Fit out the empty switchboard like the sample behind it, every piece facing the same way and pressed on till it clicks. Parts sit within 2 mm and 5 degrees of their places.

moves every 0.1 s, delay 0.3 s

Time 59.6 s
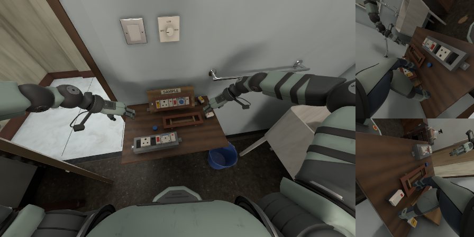C554 R548626357500594533405511469071t513497605i520581606m505581606r491534555e594544292 L438605329494596526403500476066t512500604i519421605m505421605r491466555e398521255 E497554

L479491504504478494500e533476506
R501500499 L475491505504475493500e526483504
L473491504505474493500e520489504
L478493503504479494500e516492505
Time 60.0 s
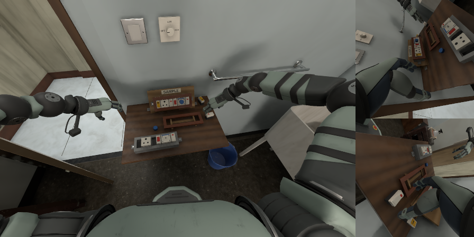C554 R548627357500594533405511470071t513497605i520581606m505581606r491534555e594545293 L425601332493595529425514436066t512500604i519421605m505421605r491466555e405514249 E497554

L486495501502487496500e512495507
L493498501501494498500e507498506
L499499500501498500500
hold
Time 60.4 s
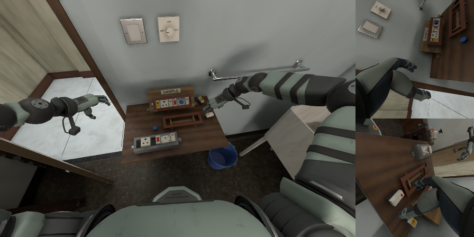C554 R548626357500594533405511470071t513497605i520581606m505581606r491534555e594544293 L415598334492594532452525416066t512500604i519421605m505421605r491466555e413510251 E497554

hold
hold
hold
hold
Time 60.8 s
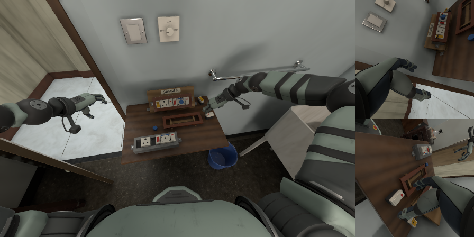C554 R547626356500594533405511470071t513497605i520581606m505581606r491534555e594544292 L414598334492594532455526414066t512500604i519421605m505421605r491466555e413509251 E497554

R501500499
hold
hold
R500500500499500500500t500499500i500501500
R500505502492500500500t500502500i500497500m500497500
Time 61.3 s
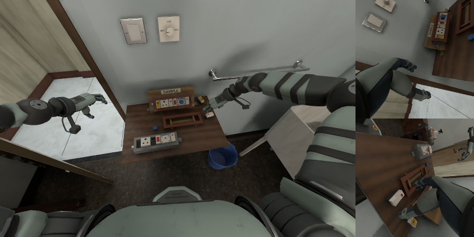C554 R548627357500594533405511470071t513497605i520581606m505581606r491534555e594545293 L414598334492594533455526414066t512500604i519421605m505421605r491466555e413510251 E497554

R500510505484500500500t500503500i500496500m500495500
R500516507479500500500 L500500500
R499519507479500499500t500503500i500496500m500495500
R499519504486500499500t500503500i500496500m500495500
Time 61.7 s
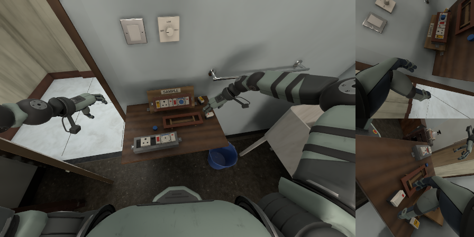C554 R548629358500598522405507469068t513498605i520579606m505578606r491534555e589547298 L414598334492594533455526414066t512500604i519421605m505421605r491466555e413510251 E497554

R500518500494500500500i500496500m500495500
R501512498t500503500i500496500m500495500
R501506498i500496500m500495500
Rt500503500i500496500m500495500
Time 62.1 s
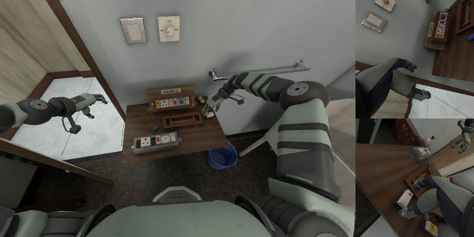C554 R548637359500600500405500468059t513502605i520574606m505572606r491534555e580557305 L414598334492594532455526414066t512500604i519421605m505421605r491466555e414509250 E497554

Ri500496500m500495500
Rt500503500i500495500m500494500
Ri500495500m500495500
Rt500503500i500495500m500494500
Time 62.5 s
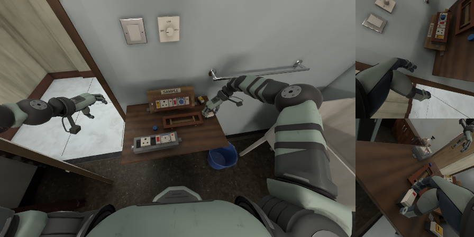C554 R548639359500600500405500468051t513505605i520569606m505566606r491534555e580559306 L414598334492594533455526414066t512500604i519421605m505421605r491466555e413510251 E497554

Rt500503500i500495500m500494500
Rt500498500i500494500m500499500
Ri500494500
Rt500500499i500499500m500498499
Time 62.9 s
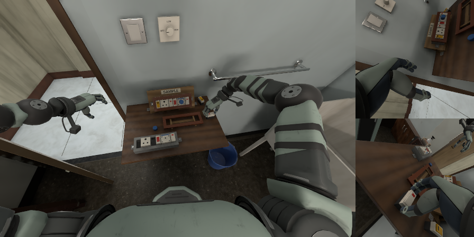C554 R548639359500600500405500468043t513506605i520563606m505561606r491534555e580559306 L414598334492594533455526414066t512500604i519421605m505421605r491466555e413510251 E497554

Rt500511499i500497499m500494498r500500499
Rt501519498i499495498m500491497r500500497
Rt501522498i499491498m500490497
hold
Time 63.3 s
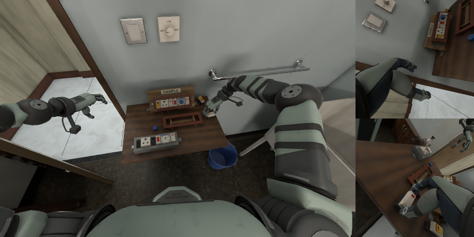C554 R548639359500600500405500468043t513504604i520560606m505560605r491534555e580559306 L414598334492594533455526414066t512500604i519421605m505421605r491466555e413509251 E497554

Rt501522497i499489498m500487496r500500498
Rr500500498
Rr500500498
R500496499r500500498
R500481499502500501500
R499464497506501502500r500501498
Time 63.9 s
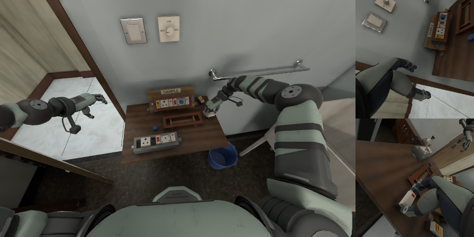C554 R548639359500600500405500468040t513507604i520560605m506559605r491534551e580559306 L414598334492594533455526414066t512500604i519421605m505421605r491466555e413509251 E497554

R493457492514505506500
R484461486520511510500
R470475479517518511500r500501499
R458490474510525511500e535509475
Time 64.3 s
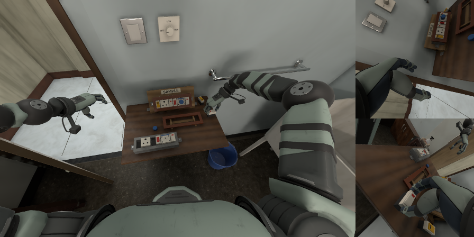C554 R547631359499600504405500468040t513507604i520560605m506559605r491534549e582553303 L414598334492594532455526414066t512500604i519421605m505421605r491466555e413509250 E497554

R450498473503529510500
R447500472498530510500
R445499471497531510500r500501499
R446499470497531510500
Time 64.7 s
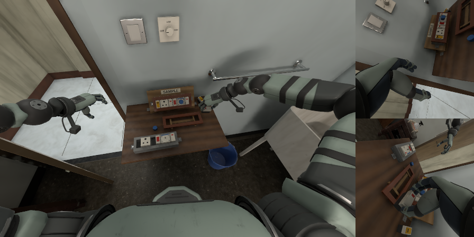C554 R532621351489595530401489499040t513507604i520560605m506558605r491535548e602549288 L414598334492594533455526414066t512500604i519421605m505421605r491466555e413510251 E497554

R448500471497530510500 L500499498
R450500473497530509500e446487531
R457500476497526508500e435486528
R464499480498521507500
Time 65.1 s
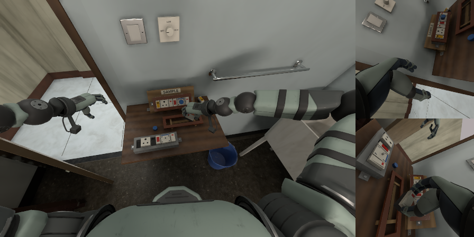C554 R511621340490595530410478538040t513507604i520560605m506558605r491536547e597548292 L414598334492594532455526414066t512500604i519421605m505421605r491466555e413510251 E497554

R469499483498519507500t502522498
R467499483494520505500
R464498483486521500500
R465499483481522497500
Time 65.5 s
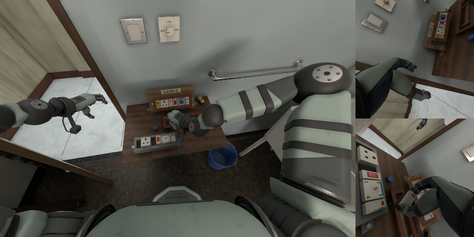C554 R491621329490595530437470572040t513507604i520560605m506558605r491536547e562539303 L414598334492594532455526414066t512500604i519421605m505421605r491466555e414510251 E497554

R467500484480522495500e451502490
R474503486484518496500
R484508490492511498500
R493509494498506499500
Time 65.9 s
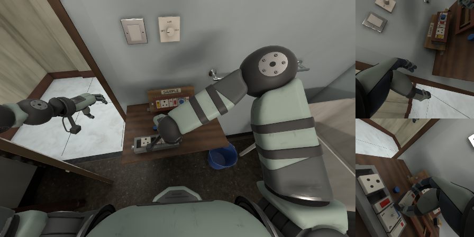C554 R476621322498599512463488592040t514506605i520559605m506558605r491536547e534535299 L414598334492594533455526414066t512500604i519421605m505421605r491466555e414510251 E497554

R498507497
R501504499
R501503499
R501502499
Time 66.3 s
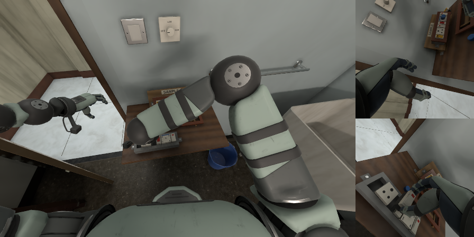C554 R469624318502600501477500597040t514506605i520559605m506558605r491536547e525537297 L414598334492594532455526414066t512500604i519421605m505421605r491466555e414510251 E497554

R501501499
hold
R501500499
hold
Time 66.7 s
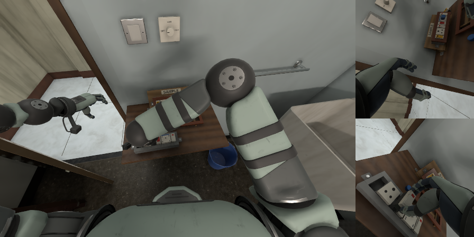C554 R469625318502600501477500597040t514506605i520559605m506558605r491536547e524538297 L414598334492594533455526414066t512500604i519421605m505421605r491466555e414510251 E497554

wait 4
R502500499
hold
hold
hold
R502500500500499501500
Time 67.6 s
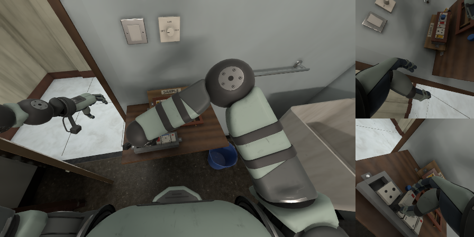C554 R469626318502600501477500597040t514506605i520559605m506558605r491536547e525538298 L414598334492594533455526414066t512500604i519421605m505421605r491466555e414510251 E497554

R502502500
R501506499
R501510499500499500500
R501511499
R501511499t500523497
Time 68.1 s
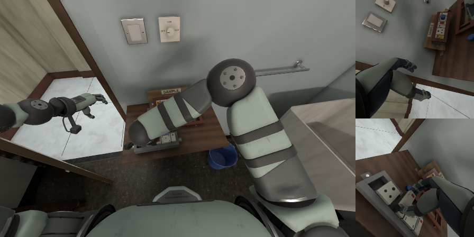C554 R469627318502600501476499597040t514506605i520559605m506558605r491536547e525539298 L414598334492594533455526414066t512500604i519421605m505421605r491466555e414510251 E497554

R501508499
R501504499
R501502499
hold
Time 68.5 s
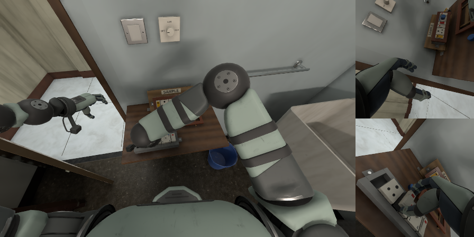C554 R469632318502600501475500597040t514506605i520559605m506558605r491536547e524542299 L414598334492594533455526414066t512500604i519421605m505421605r491466555e414510251 E497554

hold
hold
R501502499t502535492i498485496m499483493
R500504499500501499500t503544486i498480493m499479490
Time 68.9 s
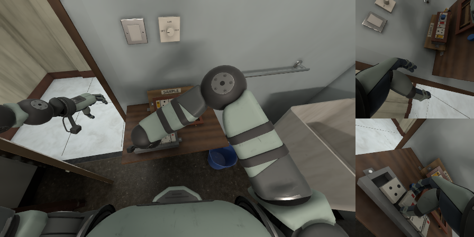C554 R469633318502600501476499597040t513506605i520559605m506558605r491536547e523542299 L414598334492594533455526414066t512500604i519421605m505421605r491466555e414510251 E497554

R500506499t503545486m499478490
R501508499t503545485i497479493m498477489
R501510499
R500512499
R500511499
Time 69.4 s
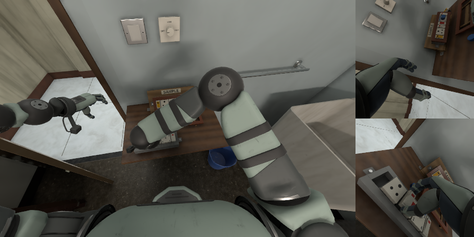C554 R469634318503600501477499597039t514506605i522558605m509557605r491536547e522543300 L414598334492594533455526414066t512500604i519421605m505421605r491466555e414510252 E497554

R501511498t504547485i497482494
R501512498500499499500t503547485i497480492m495480491
R501513498
R501514498
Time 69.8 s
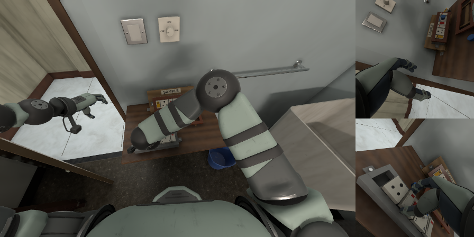C554 R469636319502600501477499597039t513505604i520556605m509556604r491536547e521545300 L414598335492594533455526415066t512500604i519421605m505421605r491466555e413510252 E497554

hold
hold
hold
hold
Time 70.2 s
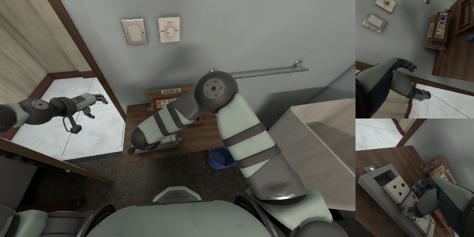C554 R468638319503600502476499597038t512505604i520556605m501555604r491536547e520546300 L414598335492594533455526414066t512500604i519421605m505421605r491466555e414510252 E497554

hold
R502503497500500500500t503537492i498485496m503484494
R502499497t501513500i499495499m502495499
R502498496t500499500i500499500m499500500
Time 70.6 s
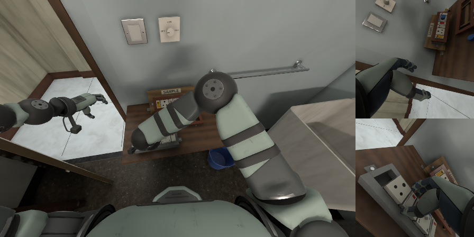C554 R468638319503600501476499597038t512505604i520556605m501555604r491536547e520546300 L414598335492594533455526414066t512500604i519421605m505421605r491466555e414510252 E497554

R502498495i501500500
R502498494t500499500m499500499
R502498494t500499500i500499499m500499499
R502499494t500497499i500500499m500500499
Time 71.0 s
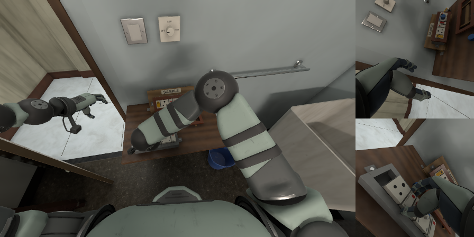C554 R469637318503600501477500597043t512503604i520559605m501558605r491536547e521545299 L414598334492594532455526414066t512500604i519421605m505421605r491466555e414509251 E497554

R501496495i499506499m500506499r500499502
R501481498504499500500t500498500i499511499m501512499r500499504
R504464501508499499500t500497501i499515500m504516499r500499504e505480492
R519458505510499499500t500498501i500511500m504512500r500499505e516470490
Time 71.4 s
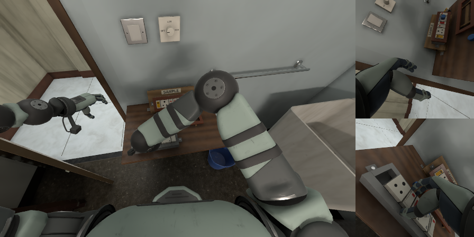C554 R469637317503600501477500597050t512501604i520564605m500563605r491536547e521544298 L414598334492594533455526414066t512500604i519421605m505421605r491466555e414509250 E497554

R536461509509497499500t500501500i501504500m503505500r500499504e529462488
R550472512506496498500t500503500r500499504
R558482513504496498500m501499501
R560487513503495499500
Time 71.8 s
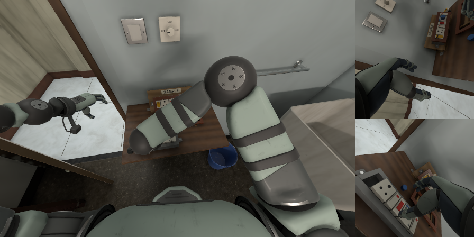C554 R475623319504599513474489596066t512499604i519578605m504577605r491535552e524536296 L414598334492594533455526414066t512500604i519421605m505421605r491466555e414509251 E497554

R559488513503495499500
R559488514503495499500e578504498
R558487515502495498500e586513491
R559487516502496498500e588521481
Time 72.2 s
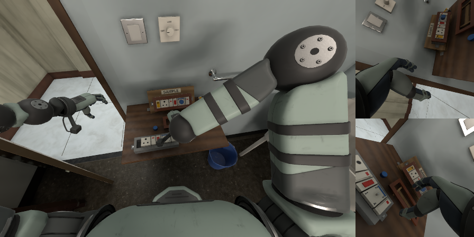C554 R499615325504598519467483593063t512502604i520577605m505577605r491534555e547526295 L414598334492594532455526414066t512500604i519421605m505421605r491466555e414510251 E497554

R560487516503496498500e585528471
R560487513503495498500
R561488509503495498500
R561487507503495498500
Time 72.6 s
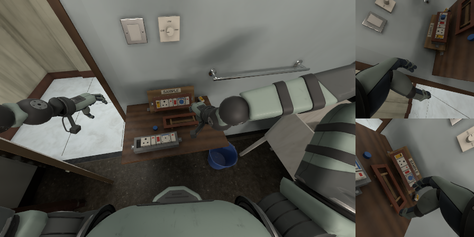C554 R527608333505597523460481590062t512502604i520577605m505576606r491534555e591533286 L414598334492594533455526414066t512500604i519421605m505421605r491466555e413510251 E497554

R560487507503495498500
R559487509503496498500
R555489510503496498500
R542491509502497498500
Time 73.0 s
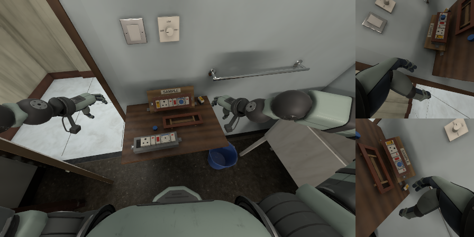C554 R550604337506596527453478586062t512502604i520577605m505576606r491534555e613546270 L414597334492594533455526415066t512500604i519421605m505421605r491466555e413510251 E497554

R528494505501498498500
R513496502
hold
hold
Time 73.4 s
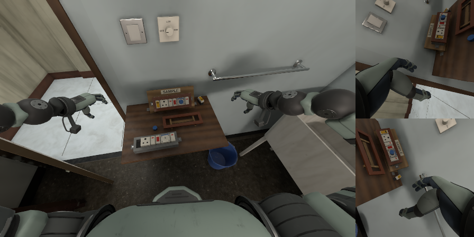C554 R570600341506595531449477582062t512502604i520577605m505576606r491534555e623563255 L414597334492594533455526414066t512500604i519421605m505421605r491466555e413510251 E497554

hold
hold
hold
R499499499
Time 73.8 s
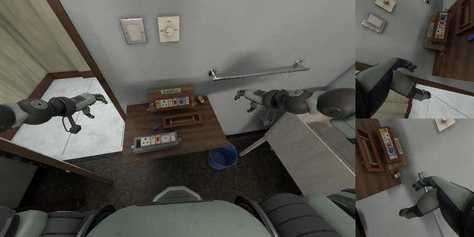C554 R573599341506595531448477582062t512502604i520577605m505576606r491534555e624565254 L414598334492594533455526414066t512500604i519421605m505421605r491466555e413510251 E497554

R498499499
hold
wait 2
B500501505
B500504518
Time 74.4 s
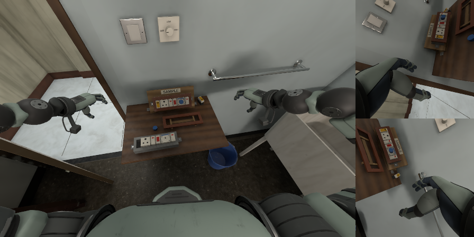C554 R572599341507595531448477582062t512502604i520577605m505576606r491534555e624565254 L414598334492594533455526414066t512500604i519421605m505421605r491466555e413510251 E497554

B500507536
B500511552
B500513559
B501512558
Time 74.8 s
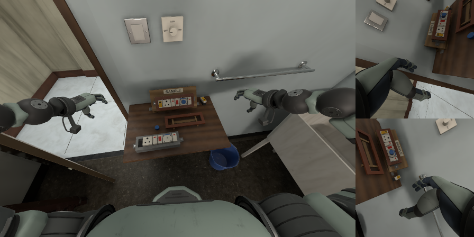C554 R572599341506595531448477582062t512502604i520577605m505576606r491534555e624565252 L414597334491594533455525414066t512500604i519421605m505421605r491466555e413510252 E497554

B501510549
B500507535
B500503515
hold
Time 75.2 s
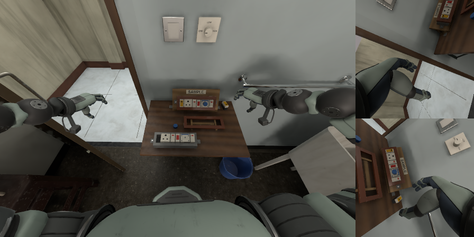C554 R573599341507595531448477582062t512502604i520577605m505576606r491534555e625564254 L414598334492594533455526414066t512500604i519421605m505421605r491466555e414510251 E497554

hold
hold
hold
hold
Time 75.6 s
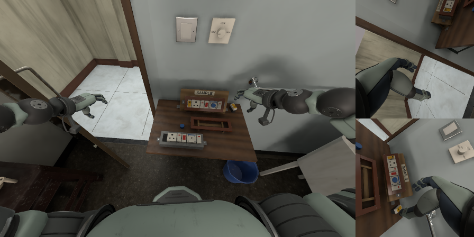C554 R572599341507595531448477582062t512502604i520577605m505576606r491534555e624565254 L414597334492594533455526415066t512500604i519421605m505421605r491466555e413510251 E497554

hold
hold
hold
E494500
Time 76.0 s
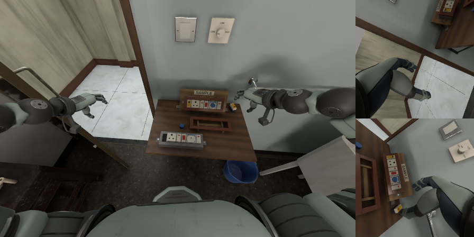C554 R572599341507595531448477582062t512502604i520577605m505576606r491534555e624565254 L414598334492594533455526414066t512500604i519421605m505421605r491466555e413510251 E497554

E474501
E450501
E437501
E447501
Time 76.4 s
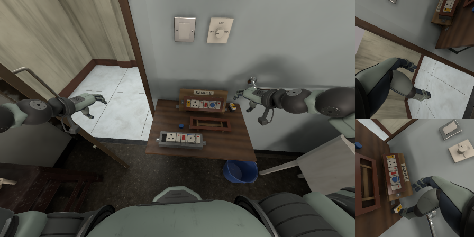C554 R569599344506595531445477581062t512502604i520577605m505576606r491534555e623565258 L411598332491594532458526413066t512500604i519421605m505421605r491466555e413510249 E495554

hold
hold
hold
hold
